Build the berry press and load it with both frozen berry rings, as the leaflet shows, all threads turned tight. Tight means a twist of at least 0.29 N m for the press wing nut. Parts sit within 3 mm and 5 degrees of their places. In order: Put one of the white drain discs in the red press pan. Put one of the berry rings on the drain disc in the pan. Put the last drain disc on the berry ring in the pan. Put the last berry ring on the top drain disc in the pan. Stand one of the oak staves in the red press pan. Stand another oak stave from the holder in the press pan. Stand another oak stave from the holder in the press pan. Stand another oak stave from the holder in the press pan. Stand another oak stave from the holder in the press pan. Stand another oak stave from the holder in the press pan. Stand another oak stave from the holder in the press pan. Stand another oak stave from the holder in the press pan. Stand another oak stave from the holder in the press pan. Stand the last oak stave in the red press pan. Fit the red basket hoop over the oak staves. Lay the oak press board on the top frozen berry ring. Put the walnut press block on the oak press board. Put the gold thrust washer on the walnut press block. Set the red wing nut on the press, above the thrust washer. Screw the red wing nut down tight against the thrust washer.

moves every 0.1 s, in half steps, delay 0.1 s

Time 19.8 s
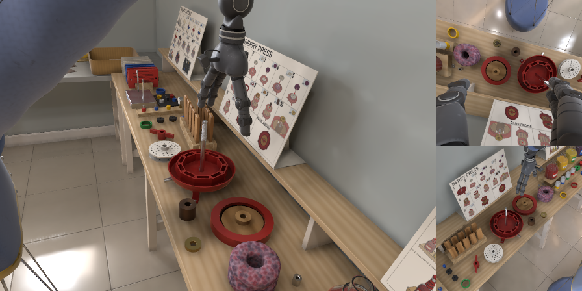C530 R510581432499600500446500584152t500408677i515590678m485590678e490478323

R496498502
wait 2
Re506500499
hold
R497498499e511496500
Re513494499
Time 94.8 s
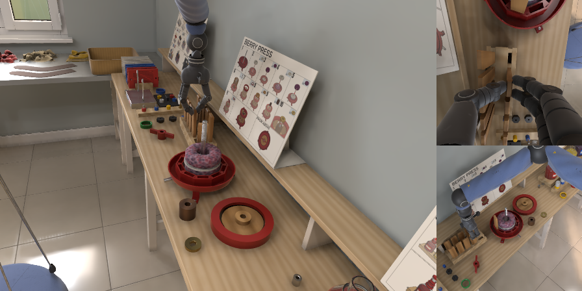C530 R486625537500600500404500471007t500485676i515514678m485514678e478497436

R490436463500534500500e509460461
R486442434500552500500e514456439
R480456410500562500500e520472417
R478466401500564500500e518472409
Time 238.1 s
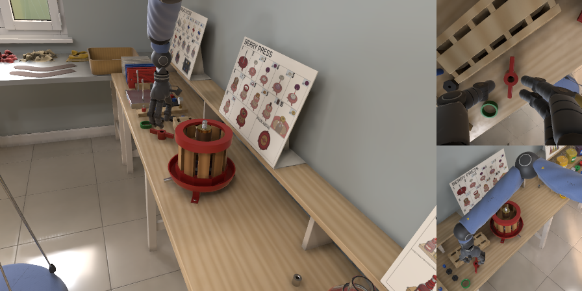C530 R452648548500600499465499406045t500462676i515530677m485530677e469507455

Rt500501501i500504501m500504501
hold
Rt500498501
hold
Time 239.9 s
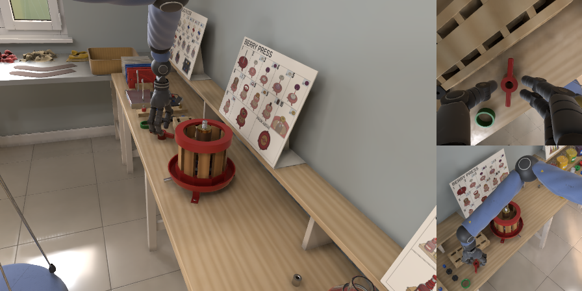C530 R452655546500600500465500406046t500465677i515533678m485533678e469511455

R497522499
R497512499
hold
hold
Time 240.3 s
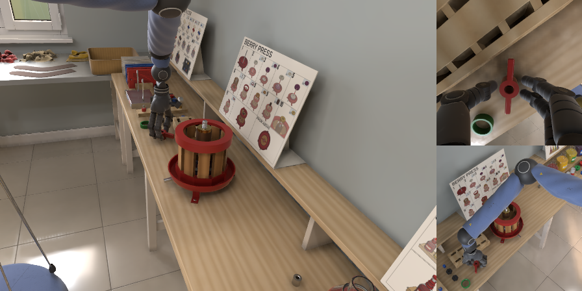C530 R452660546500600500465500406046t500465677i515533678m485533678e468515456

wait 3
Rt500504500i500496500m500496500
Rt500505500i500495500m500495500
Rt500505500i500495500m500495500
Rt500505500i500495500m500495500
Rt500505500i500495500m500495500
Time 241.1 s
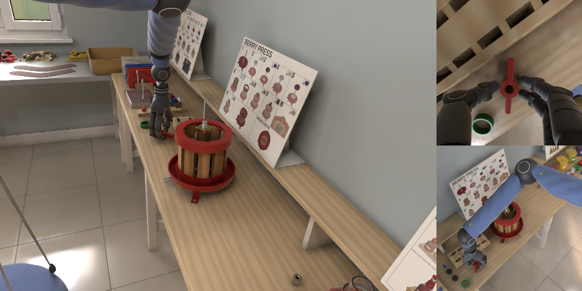C530 R452660546500600500465500406039t500469677i515530678m485530678e468515456

Rt500501500i500495500m500495500
Rt500499500i500495500m500495500
Ri500495500m500500499
Rt500506498i500498499m500498499
Rt500512497i500495498m500494498
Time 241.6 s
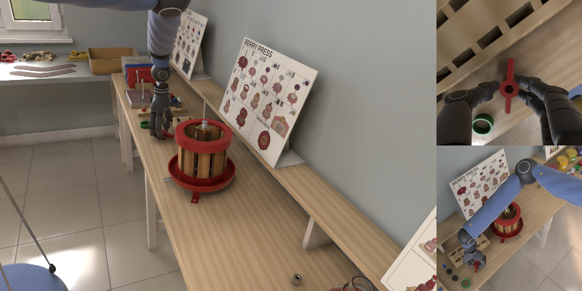C530 R452660546500600500465500406031t500470677i515523678m485525678e469515456

Rt500516496i500492497m500491498
Rt500512497i500493498m500492498
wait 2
R497478499i500492497
R497458499t500511496m500491497
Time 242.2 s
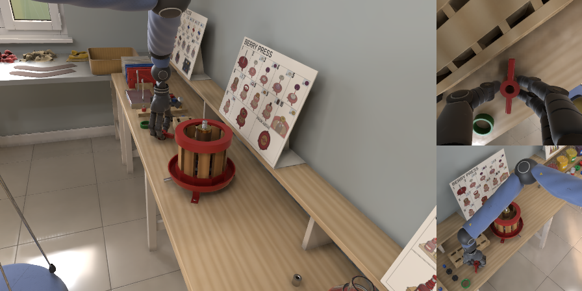C530 R452660547500600500465500406029t500473677i515524678m485524678e468515456

R498444501t500513496i500491497m500490497
R497438499499498498500t500514495i500490497m500489497
R506424493499494498500
R511416480498490501500m500488496
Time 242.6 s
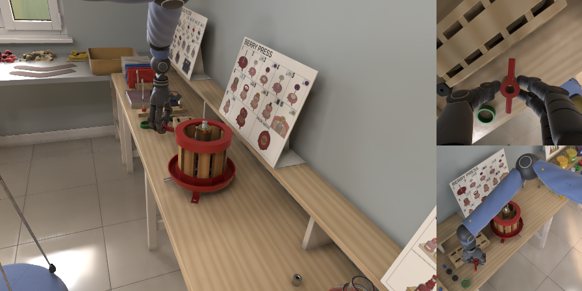C530 R452651546501600500465500406028t500473677i515524678m485524678e470508454

R521412464498488501500
R530416449500488500500e520434447
R538422437500488500500
R542430431498486501500
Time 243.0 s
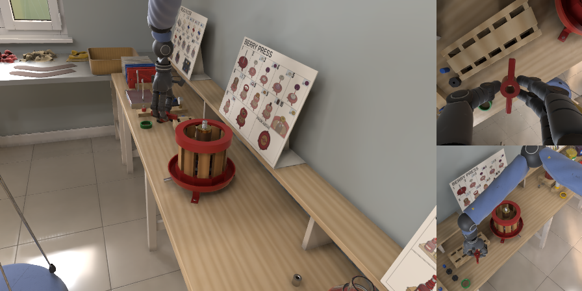C530 R457633539501600500473501404028t500474676i515524678m485524678e474494444

R544436428499486503500
R545440425498488501500
R546444422498490501500e516458423
R546446422498488501500e513460422
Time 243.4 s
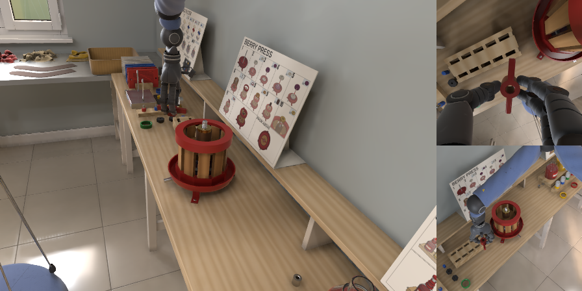C530 R465621525500600501482501402028t500474676i515524678m485524678e479483427

R546448422498488501500e510460419
R546454421498488501500e506466421
R547452420498488501500e505468417
R547452420498490501500e502470420
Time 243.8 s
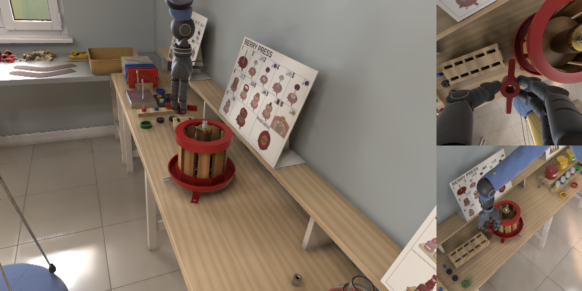C530 R477610506500600500492500400028t500474676i515524678m485524678e481474408

R547456420498490501500e499472424
R549456419499488498500e496474418
R549458419499486498500e495478419
R546466422498488501500e494484428
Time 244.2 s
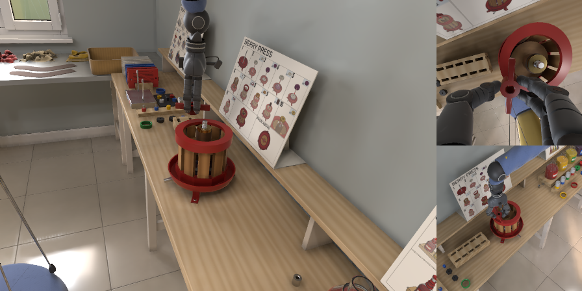C530 R489601489500600501500501400028t500474676i515524678m485524678e481467390

R536480438498490501500e495494450
R523494459498492501500e499502468
R509498481e501504487
R500496496499498498500e501504497
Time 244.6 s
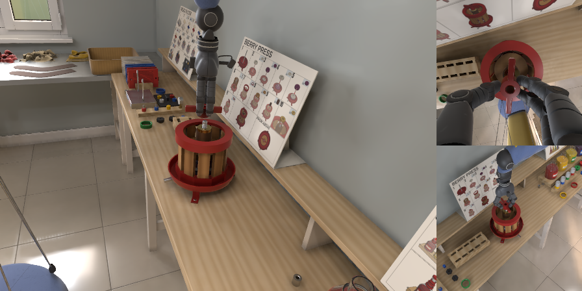C530 R497597476500600501508501400028t500474676i515524678m485524678e480464377

R496496502e501504502
Re502504504
hold
hold
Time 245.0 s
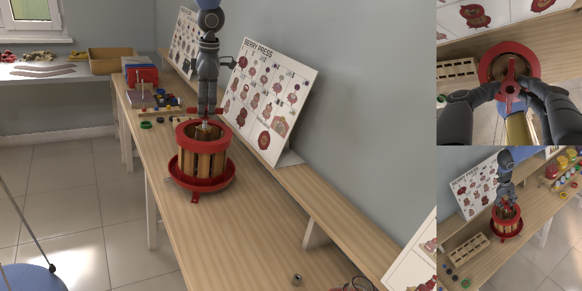C530 R498597474500600500509500400028t500474676i515524678m485524678e480464376

hold
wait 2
R497492503
hold
R496494502
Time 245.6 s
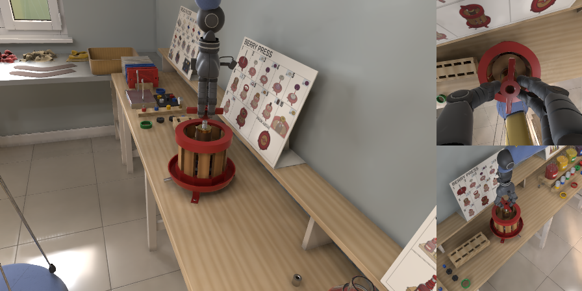C530 R498597474500600500509500400028t500474676i515524678m485524678e480464377

hold
hold
R498504501501500502500
R499514503e509534500
R501516502e510540498
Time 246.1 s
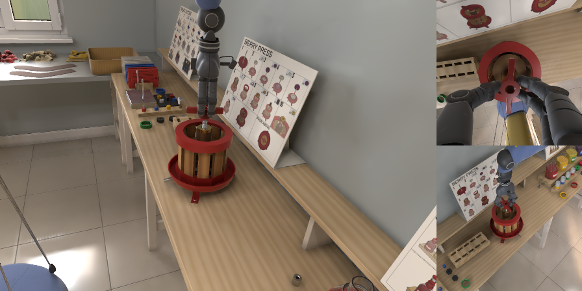C530 R498597474500600500509500400028t500474676i515524678m485524678e480465377

R500514500e509538500
R498510501500500500500
R494508501500504500500
R496502502500524500500
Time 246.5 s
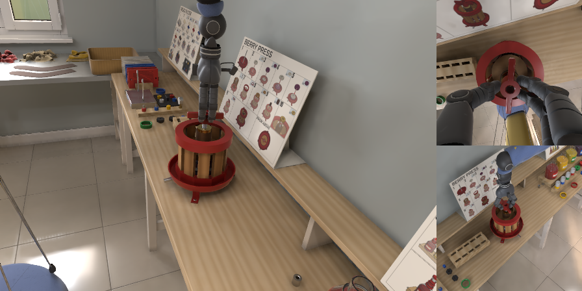C530 R498602474499600500509500400028t500474676i515524678m485524678e481471376

R498498501500548500500
R497498499500572500500
R497498499500588500500
R499498498500592500500e502514495
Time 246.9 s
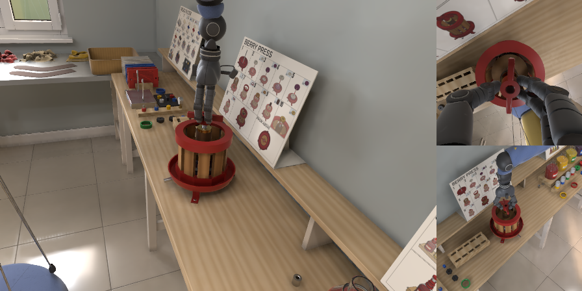C530 R498603475499600500484500401028t500474676i515524678m485524678e482475375

R499498498500592500500e501506497
R497498499499592498500
R499498498501594497500
R498498496502596499500e502524486
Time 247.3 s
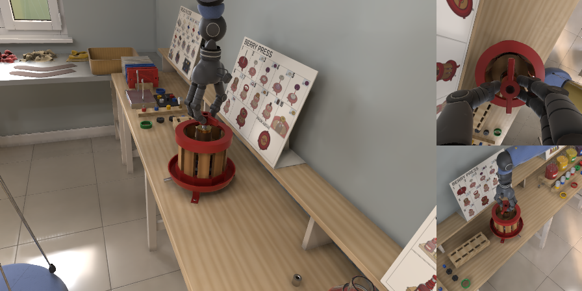C530 R498603474499600501425500434028t500473676i515523678m485524678e483477373

R498496496500598500500
R498498496500596500500
R497498497499588498500
R497496497499574498500e501502502
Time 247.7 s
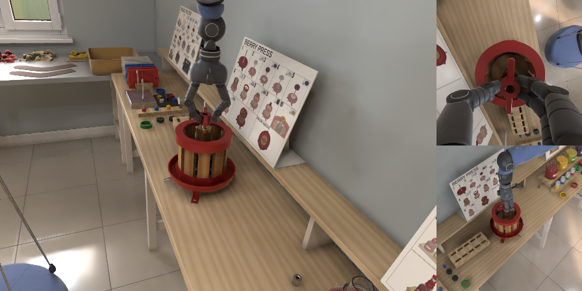C530 R498603474500600502400500508028t500474676i515523678m485524678e483482370

R497498497500546500500
hold
hold
hold
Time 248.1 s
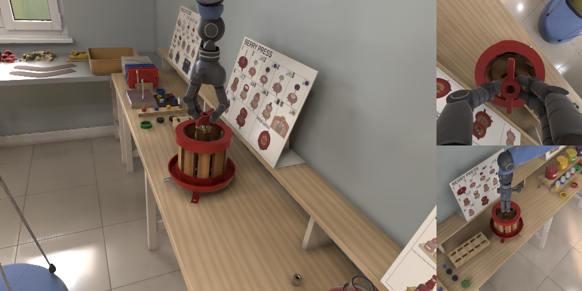C530 R498603474500600501410500543028t500474676i515523678m485524678e483483370

hold
R501498497497498499500t500507498i500494498m500494498
R503498497t500500501i500499500m500499500
R501498497498500501500t500498500i500501500m500501500
R499498498498500501500t500496500i500502500m500502500
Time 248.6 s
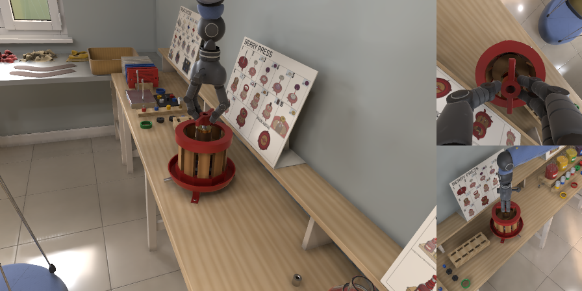C530 R499603474500600501409500542029t500474676i515525678m485526678e483483371

R496498500t500495500i500503500m500502500
R491498500t500492500i500508500m500506500
R487498499t500485500i500517499m500516499e500498504
R484496498t500478500i500523500m500524500e499496498
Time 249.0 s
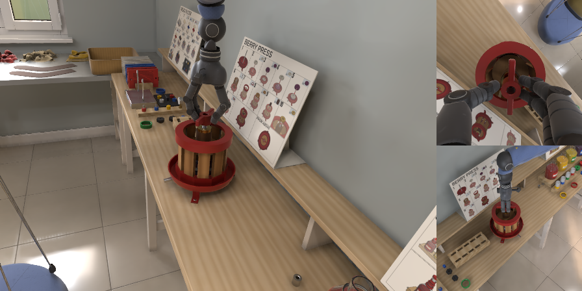C530 R498603473499600500410499543038t500469677i515529678m485530678e483483371

R480494496t500477500i500524500m500524500
R479496492
R476498491
R471498489t500497500
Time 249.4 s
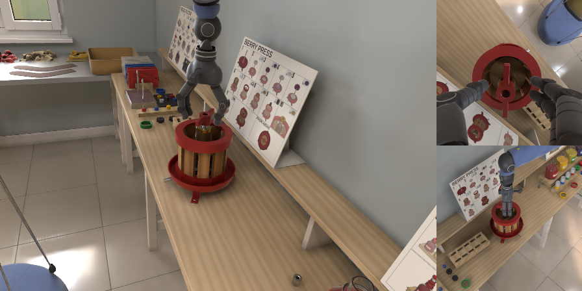C530 R495603472500600500409500542088t500444677i515554678m485555678e483482370

R465498489
R458496490
R453496497
R447496504
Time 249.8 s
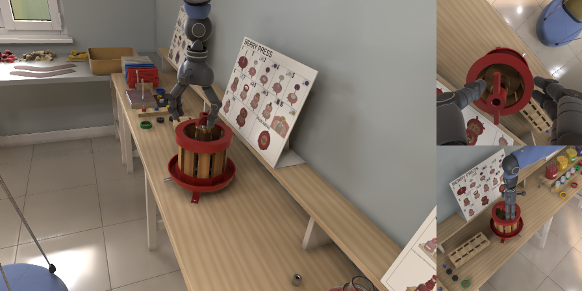C530 R488603470500600500409500542093t500441677i515557678m485557678e483482367

R442498522e503496521
R445500538
R459498555
R478498564t500502500
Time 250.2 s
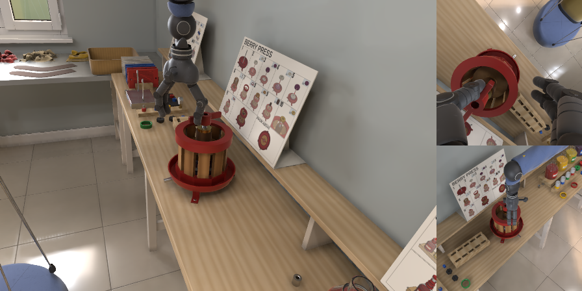C530 R477603474500600500409500542095t500439677i515557678m485557678e483481372

R505498566
R527500560t500502500
R547498542t500502500e501502537
R558498522e500500520
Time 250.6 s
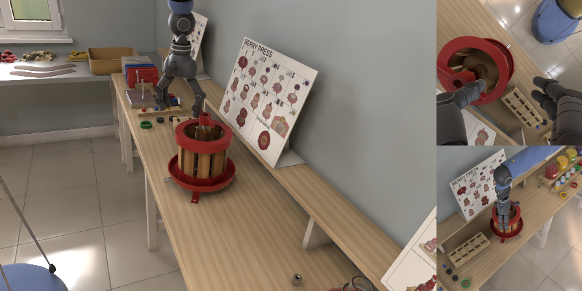C530 R478604487499600499410500543094t500441677i515557678m485557678e484482385

R563498498
R557500477t500498500
R545498454
R526498440t500497500
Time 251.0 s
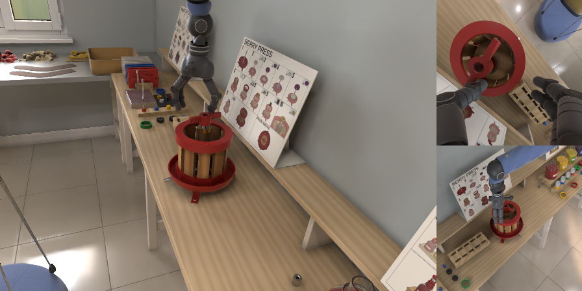C530 R491604488499600500409499542091t500444677i515557678m485557678e484482385

R502498436t500497500e495498441
R480498436t500497500
R457496449
R441498465
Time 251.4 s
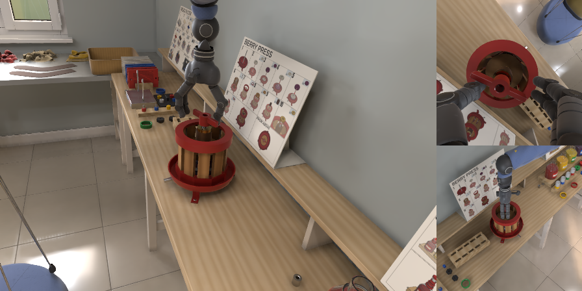C530 R493604475500600500409500542094t500441677i515557678m485557678e483482372

R432498491
R433498512
R442498537e506500537
R456498553t500502500e507500554
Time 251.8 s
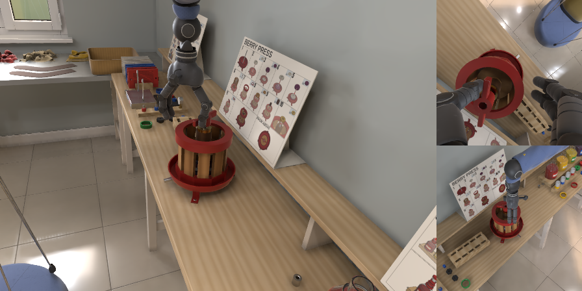C530 R482604470500600500409500542096t500438677i515557678m485557678e483482369

R477498565t500503500e506502563
R499498566t500504500e505502559
R524498559
R545498548
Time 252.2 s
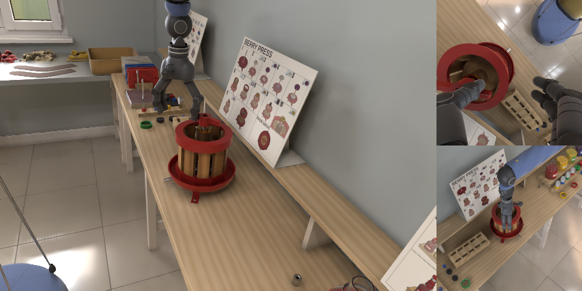C530 R475605482500600500410500543096t500439677i515557678m485557678e484482382

R558500527
R563500503
R558498478t500499499
R548498456e499500463
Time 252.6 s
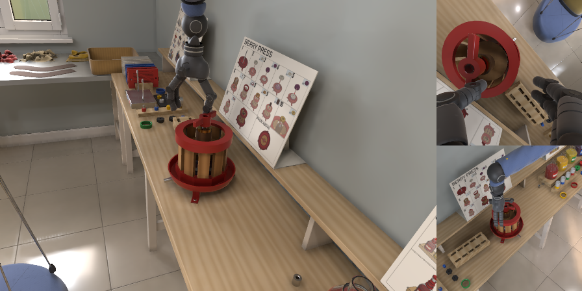C530 R487605490499600500409499542092t500443677i515557678m485557678e484483387

R529498441t500497500
R506496436
R482498436t500497500
R462498445t500498500
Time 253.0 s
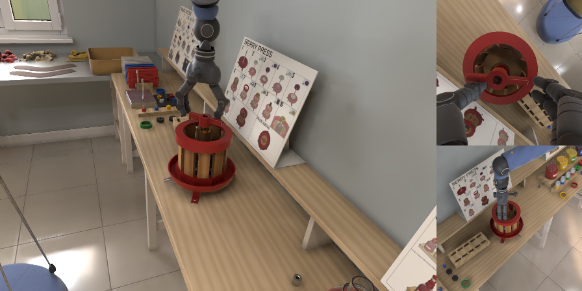C530 R494605480499600500409499542092t500443676i515557678m485557678e484482376

R442498464e495500465
R433498486
R432498510
R440498531
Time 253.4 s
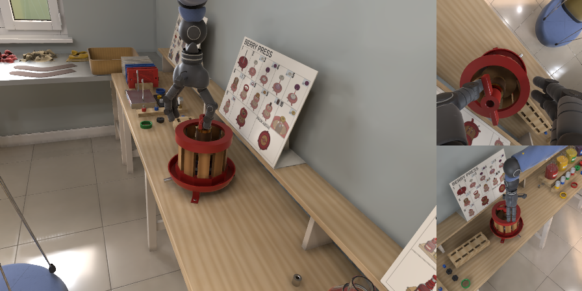C530 R484605470500600500409500542096t500439676i515557678m485557678e483482368

R453498552t500502500
R470498561500500500500e505498561
R489498553t500503501e504500549
R500498539t500503501e503504531
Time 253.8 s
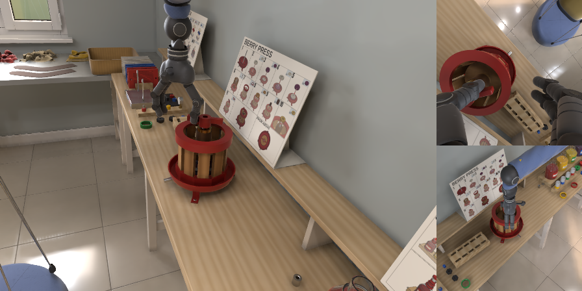C530 R475606479500600500409500542096t500439676i515557678m485557678e484482378

R502498519
Rt500502500
hold
hold
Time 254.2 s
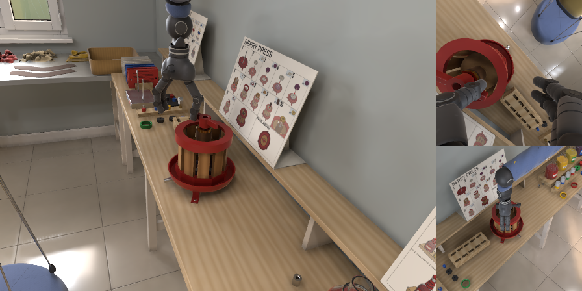C530 R475606484500600500410500543093t500442677i515557678m485557678e484482383

Rt500499500
hold
Rt500498500
hold
hold
Rt500498499
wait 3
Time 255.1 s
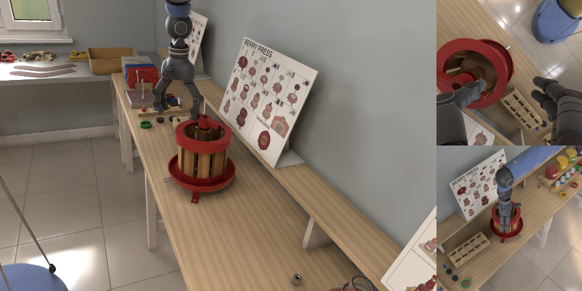C530 R475606484500600500409500542094t500441676i515557678m485557678e484482383

R508498512
R520498524
R535498530
R552498527t500499501
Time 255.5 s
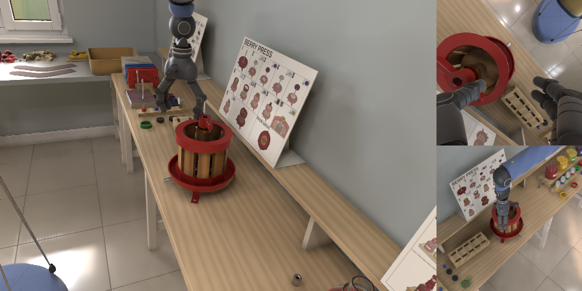C530 R478606487500600500410500543094t500441676i515557678m485557678e484483385

R559498509
R558498487
R550498465e499498472
R537498451
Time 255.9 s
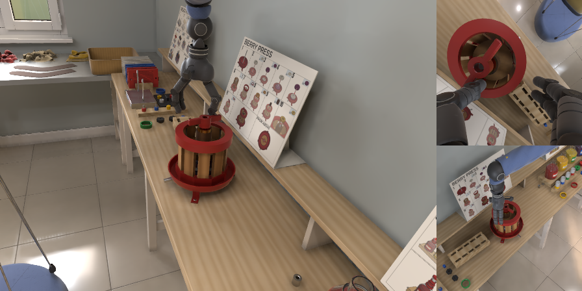C530 R491606488500600500409500542094t500441677i515557678m485557678e484483386

R516496443
R494498437
R474498442
R456498452t500499499
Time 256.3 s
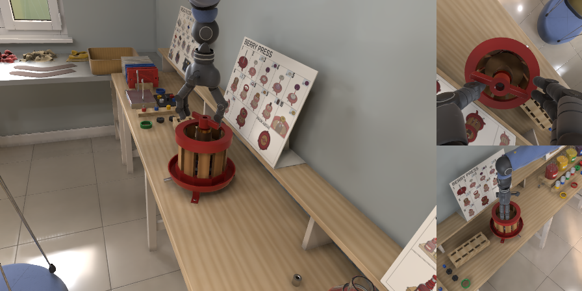C530 R494606475500600500409500542095t500440677i515557678m485557678e484483375

R443498471e497502473
R437498491e499496492
R436498513
R442498532t500502500
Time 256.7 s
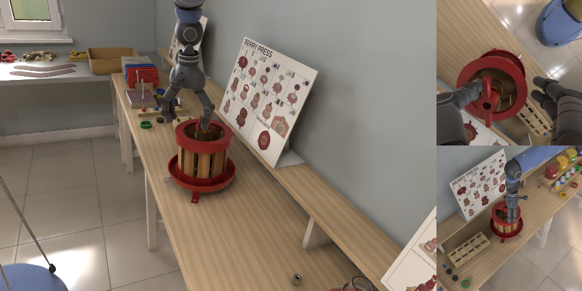C530 R482607470501600500409500542097t500438676i515557678m485557678e483482368

R457498550t500503500
R474498560t500504501
R495498563
R516498561t500504501
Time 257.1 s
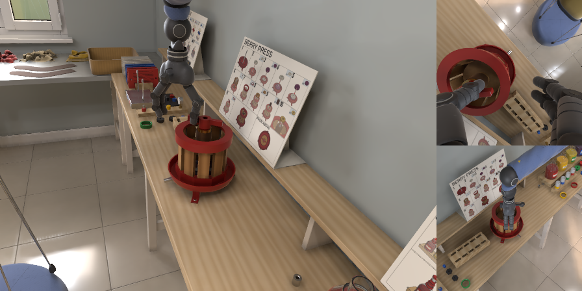C530 R475607480500600500409500542095t500440676i515557678m485557678e484483378

R537498549e501500546
R550498534t500501500
R558498512
R559498491
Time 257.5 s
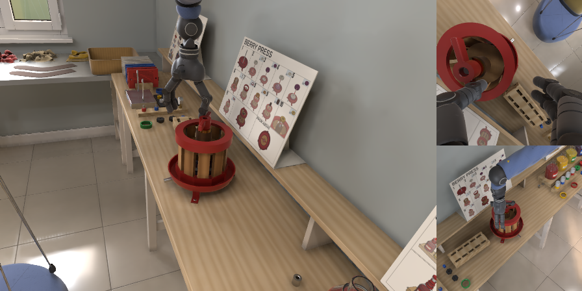C530 R484607490500600500410500543091t500444677i515557678m485557678e484483388

R552498470t500498499
R540498456t500497499
R523498454t500496499e498500461
R509496461t500496500
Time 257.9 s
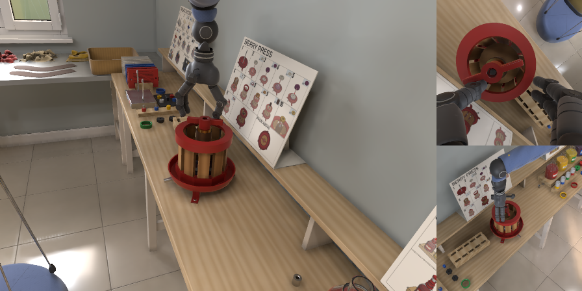C530 R495607483500600500409500542092t500443676i515557678m485557678e484484382

R497496469t500496500
R494498472t500495500
R493498475
R491498475t500493500
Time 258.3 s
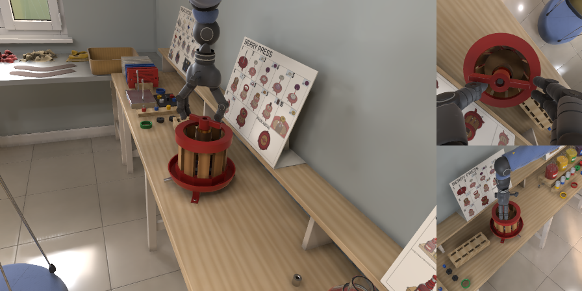C530 R495607479500600501409500541091t500444676i515557678m485557678e484483376

R490498478t500492500
R491498480
Rt500491500
Rt500491500
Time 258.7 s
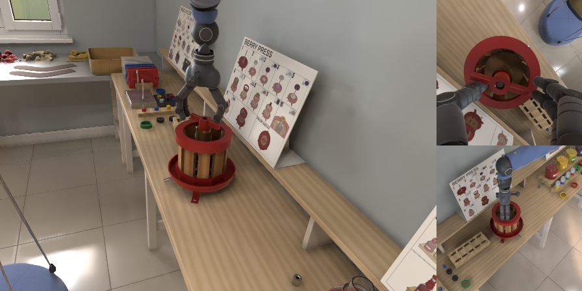C530 R494607477500600501408500539091t500444677i515557678m485557678e484483374

Rt500490500
Rt500490499
Rt500490499
hold
R494500483t500490499
hold
R495500485
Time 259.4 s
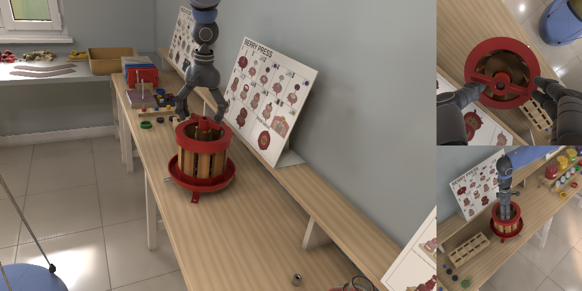C530 R494607477500600501407500538094t500441677i515557678m485557678e483483373

R498500496
R501498508
R502482519t500496499
R500462524t500499499
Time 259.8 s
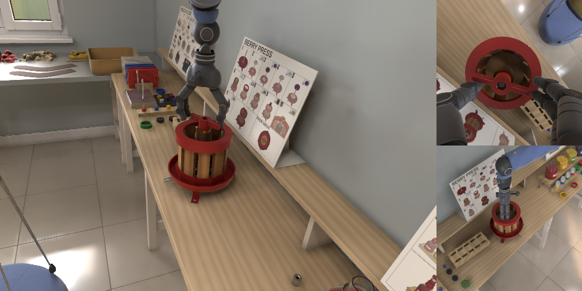C530 R495607477500600500409500540101t500434676i515557678m485557678e484483375

R498432521t500504500e495464513
R497410512t500507501
R495400504
R496404500t500505501e489454494
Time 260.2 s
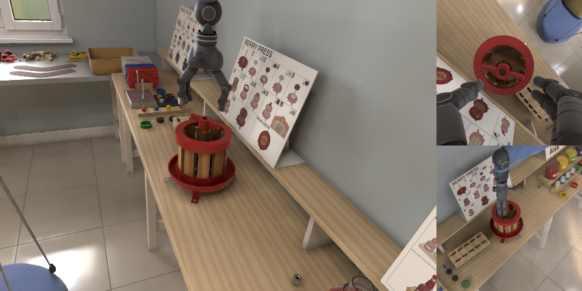C530 R495591480500600500409500542097t500438676i515557678m485557678e482476377

R498424501e486446504
R497448503t500501500e485446507
R497474503e491468509
hold
